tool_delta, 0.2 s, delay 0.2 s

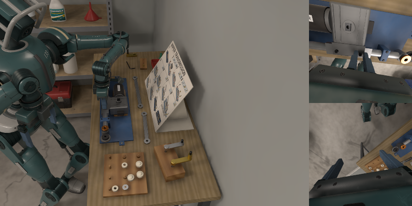R -357 671 623, -1 100 0, 36 0 93, 110. L -207 846 971, 0 100 0, 6 0 -100, 17. Base. Camera 928, 3 65 76, 100 -4 0

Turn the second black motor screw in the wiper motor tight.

R500500500 L500500500500500395500 B500500500
